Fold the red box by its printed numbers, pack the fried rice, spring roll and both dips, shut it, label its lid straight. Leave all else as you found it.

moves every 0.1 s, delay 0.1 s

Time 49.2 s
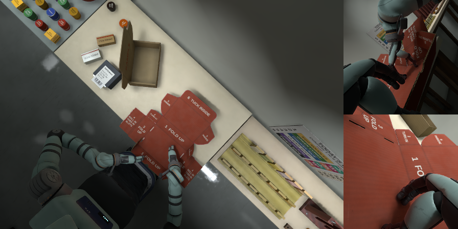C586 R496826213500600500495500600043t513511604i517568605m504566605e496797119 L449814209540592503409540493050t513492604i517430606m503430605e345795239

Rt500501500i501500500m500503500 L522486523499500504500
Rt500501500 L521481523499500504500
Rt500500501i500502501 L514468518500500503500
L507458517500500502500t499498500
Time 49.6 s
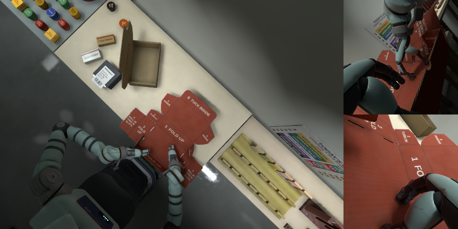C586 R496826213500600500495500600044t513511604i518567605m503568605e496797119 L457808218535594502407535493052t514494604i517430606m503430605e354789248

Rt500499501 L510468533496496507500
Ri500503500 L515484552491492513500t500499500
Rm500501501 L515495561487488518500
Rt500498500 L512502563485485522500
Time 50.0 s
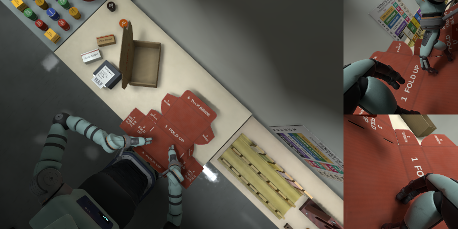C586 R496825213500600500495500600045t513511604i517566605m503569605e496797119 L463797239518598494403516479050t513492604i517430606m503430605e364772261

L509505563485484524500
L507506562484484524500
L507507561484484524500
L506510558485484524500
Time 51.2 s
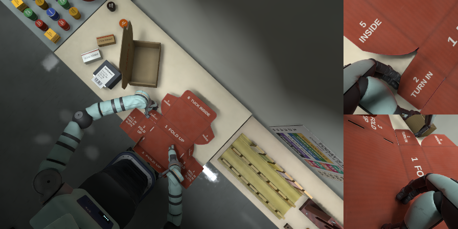C586 R496826213501600500495500600045t513511604i517566605m503569605e496797119 L466819273471585456428451452050t513492604i517430606m503430605e391763261

L493476475507510505500
L497472471510519506500i501500499
L510476470511524501500i501501499
L523484470509526494500
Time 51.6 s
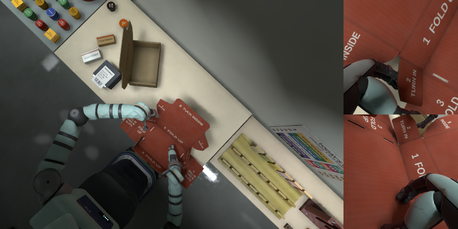C586 R496826213501600500495500600045t513510604i517566605m503569605e496797119 L464808261459588478420453462050t513492604i517429605m503430605e390757263

L531499475507524489500
L534513483505522486500
L532527493503521484500
L526534500501519484500i501499501
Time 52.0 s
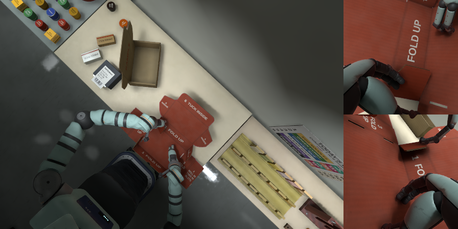C586 R496826213501600500495500600045t513511604i517567605m503570605e496797119 L479813254473596497404473490050t513492604i518430605m503430605e395765258

L514524502501512489500i500499501
L503507501501503496500
L493487499500494505500
L486473497499488511500
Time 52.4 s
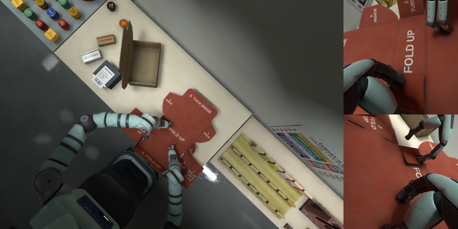C586 R496826213501600500495500600045t513511604i517567605m503569605e496797119 L481816254479598500402479496050t513492604i518429606m503430605e395768257

L483468499498487511500
L482466503498488510500
L485463506499492507500
L489462506499496504500
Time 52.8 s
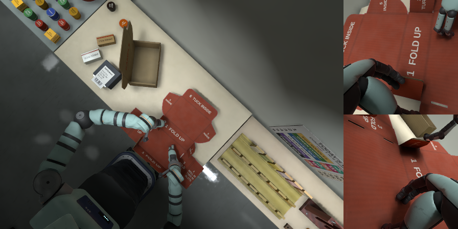C586 R496826213501600500495500600045t513511604i517567605m503569605e496797119 L474804254468594494407467482050t513492604i518429606m503430605e394760260

L494475504499498502500
hold
hold
L500499500
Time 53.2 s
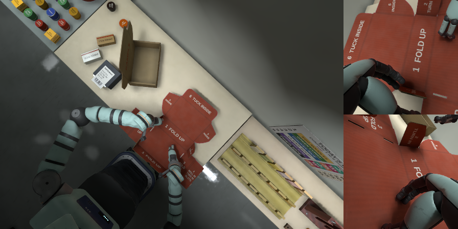C586 R496826213501600500495500600045t513511604i517567605m503569605e496797119 L472795256466594492409465479050t513492604i518429606m503430605e393754263

hold
hold
L500502500500512496500t500498500m500502500
L500504499500523492500t500495500i500504500m500505500
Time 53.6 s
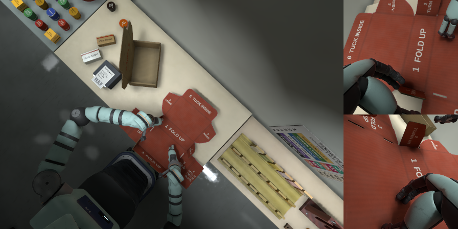C586 R496826213500600500495500600045t513511604i517567605m503569605e496797119 L472796256467594495407467486050t513492604i518429606m503430605e392755263

L499504499500527490500t500495500
L498504499499528490500t500495500i500504500m500505500
L498505499499528491500t500496500i500505500m500505500
L499506499500527491500t500496500i500506500m500505500
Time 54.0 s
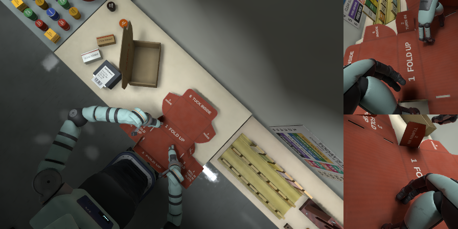C586 R496826213501600500495500600045t513511604i517567605m503569605e496797119 L471798255482598505406481527039t513486604i518434606m503436605e387761263

L499506500500526491500t500496500i500506500m500505500
L499506500499524492500t500496500i500507500m500505500
L499506500499520493500t500496500i500507500m500505500
L500508500500517494500t500496500i500507500m500505500
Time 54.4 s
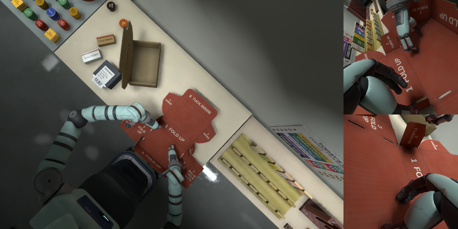C586 R496826213501600500495500600045t513511604i517567605m503569605e496797119 L471801256497600508419493558027t513482604i518442606m503442605e385767261

L500514501500513496500t500496500i500507500m500505500
L500521501500508498500t500496500i500507500m500505500
L500524502500504499500t500496500i500507500m500505500
L501525502t500495500i500507499m500505500
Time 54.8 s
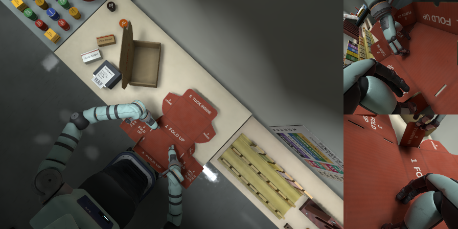C586 R496826213501600500495500600045t513511604i517567605m503569605e496797119 L471809256502600507428496569016t513478605i518450606m503448605e385772258

L501515501t500495500i500507499m500505500
Lt500495500i500506500m500506500
L500500500t500495500m500506500
Lt499495500m500506500
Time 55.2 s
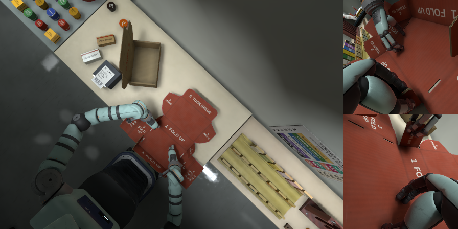C586 R496826213501600500495500600045t513511604i517567605m503569605e496797119 L471814256502600508428496569004t513472605i518457606m503455606e385774257

Lt499495500
Lt500496499i499504499m500501499
Lt501488495i499509496m500503497
Lt502481492i498514494m501506496
Lt502480491i498514493
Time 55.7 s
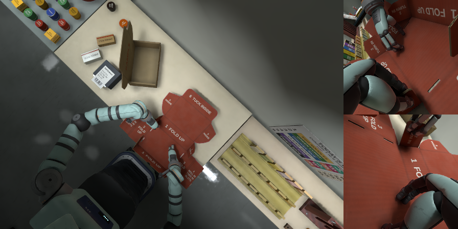C586 R496826213501600500495500600045t513511604i517567605m503569605e496797119 L471814257502600508428496569000t513470604i518458605m503457605e385774257

L500499498502500500500t502480491i498515493m501507497e500504498
L496501491507499500500t502479491
L492504483512497500500i497514493
L492508480513493500500
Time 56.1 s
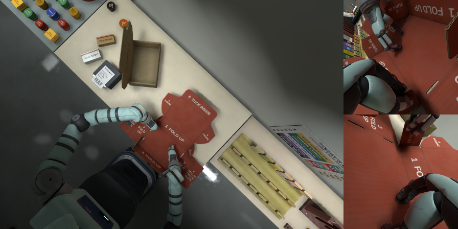C586 R496826213500600500495500600045t513511604i517567605m503569605e496797119 L470815253502598518426490567000t513469604i517459605m504458605e382776257

L495510481511490500500
L497511485508487500500
L498512487505486499500
L499508492502491499500
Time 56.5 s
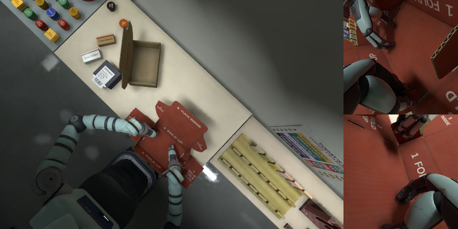C586 R496826213500600500495500600045t513511604i517567605m503569605e496797119 L468819247499595531415483550000t512469604i518460605m504459604e379780255

hold
Lt504479491m499504498
L500501499
R500504498i500504500 Li498512494
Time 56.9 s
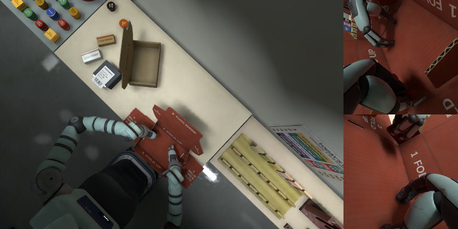C586 R496826213500600500495500600045t513511604i517567605m503569605e496797119 L468819246499595531414483548000t512469604i518460605m503459604e378781255

R500486498500501501500t500493501i500508501m500506501 Lt504482493i498511495m500503499
R501462497500503503500t500485501i500515501m500513501 Lt504483494i498510496m501502500
R502442494500506507500t500481499i500518499m500518500e517483506 Lt504485494
R503438489501511511500t500485498e518481503 Lt504485495
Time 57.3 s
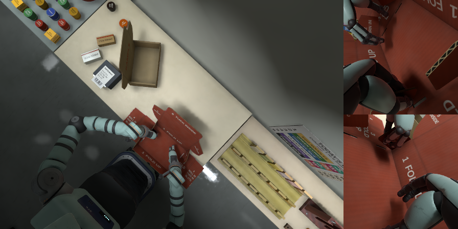C586 R497812212495600500500499600071t513498605i518582606m503581606e500793120 L468820246499595531414483548000t512469604i514459605m504458605e378781255

R507447478503516516500i500508498m500508499e516486486 Lt504486495i502510496
R513461465506519519500e510495466
R518482452508521521500e495508445 Lt504486495i502509497
R520499443510522522500e478516433
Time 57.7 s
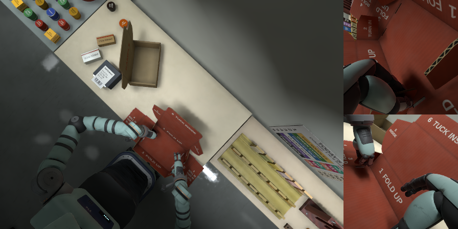C586 R500795201474596511523495597081t513490603i518589604m503589605e505789112 L468820246499595531414483548000t512470604i516459605m504458605e378781255

R521506440511522522500e465518430 Li500508497
R521507440511522521500e457515436 Lt503487495m500502499
R520508440511523521500e451511443
R519510442510522521500e448508453
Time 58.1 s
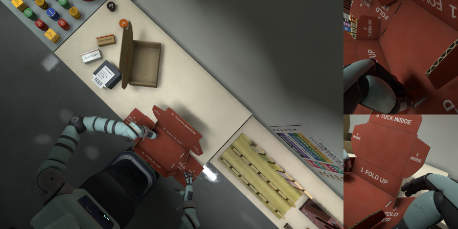C586 R509797173452577543560493580081t513489603i518589604m503589605e485797077 L468820246498595531414483548000t513470604i517460605m504458605e378781255

R515520451509519518500e449509469
R510531465507515514500e453511484
R499538486504509508500e463514501
R488539506e472516513
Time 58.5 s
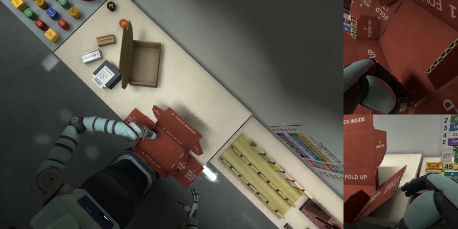C586 R513809159449560562577499564081t513489603i518589604m503589605e465802070 L468820246498595531414483548000t512470604i517460605m504458605e378781255

R480527519e479514517
R475510524499500498500e484511516
R477494521498498492500e489507512
R481483515498496486500e495504509
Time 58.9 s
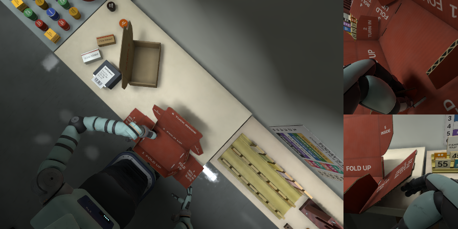C586 R504816168452563560576496565081t513489603i518589604m503589605e457807076 L468820246498595531414483548000t513470604i517460605m504458605e378781255

R483478513499496484500
R484479514500496484500
R483484515503496484500
R483489515505496485500 L498501500500501500500
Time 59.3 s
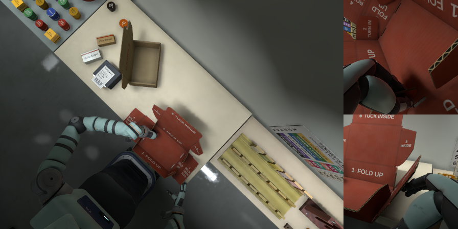C586 R498808174465574558569478569081t513489603i517589604m503589605e454809080 L468820246498595531414483548000t513470604i517460605m504458605e378781255

R489493509504497491500i501500500 L494505500498506495500
R496497503 L490509500496510491500
Ri501500500 L489512500496511491500
R499499500 L491514500497509492500
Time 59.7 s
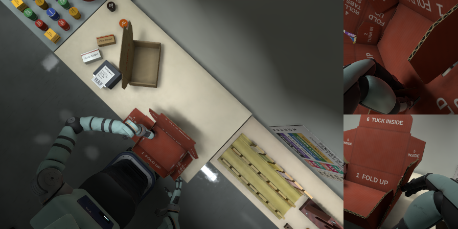C586 R495807177470574560565470570081t513489603i518589604m503589605e452810081 L465823246511596527419493559000t513470604i516460605m504458605e371783253

L495516500499505496500
Ri501500500 L498516500500502499500
L498513501t501487496m500503498
hold
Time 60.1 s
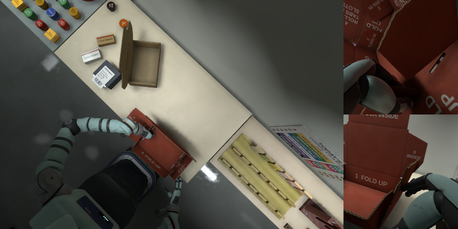C586 R495807176470574560565470570081t513489603i518589604m503589605e452809081 L465825245517595525422498563000t512471604i516461604m504459604e369785252

hold
L498512502
Ri501499500
Ri501498500
R500498502i501497501
Ri501496501
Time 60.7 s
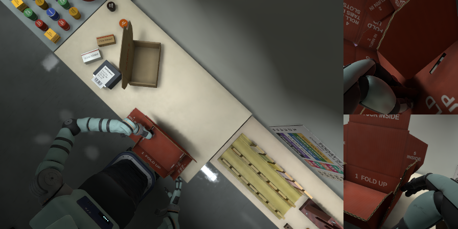C586 R495807176470574560565470570081t513489603i518588604m503589605e452810081 L465825245517595525422498562000t512472604i516462604m504460604e369785252

Ri501495501
R499499502i501495501
Ri500494502
Ri500493502
hold
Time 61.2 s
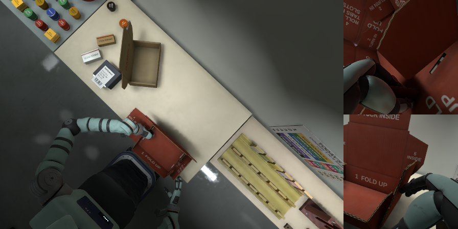C586 R495806177470574560565470570081t513489603i518582606m503589605e452810081 L465825245517595525422497562000t512472604i516462604m504460604e369785252

R498500503503502498500i500496501
R496503506508505494500e476500499
R493504509511508492500i501500500e471498495
R493504510512509491500e471497495
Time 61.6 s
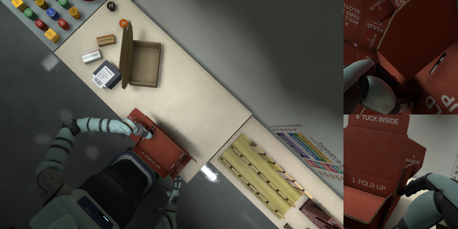C586 R494807178477570567567461563081t513489603i517578607m503589605e447810081 L465825245517595525422497562000t512472604i516462604m504460604e369785252

R492504511511511492500i501502499e468497501
R489503512509513493500e463498508
R490501511506511495500e469498510
Ri501502500
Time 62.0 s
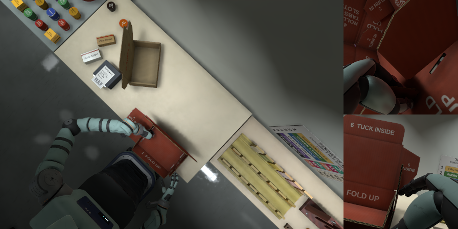C586 R490809183500560580571444542081t513489603i517579606m503589605e429808083 L465825245517595525422498562000t512472604i516462604m504460604e369785252

hold
Ri501501500
R500499502500500500500i501499500
hold
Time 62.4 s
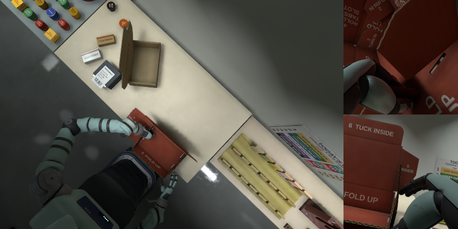C586 R490809184501559580572443541081t513489603i517580606m503589605e428808084 L465825245517595525422497562000t512472604i516462604m504460604e369785252

hold
R500498503497499500500t500505501i500495500m500494500
R499497503496499500500t500511501i500491500m500489500e502502505
R500497503497500501500t500513501i501491499m500488500e502501502
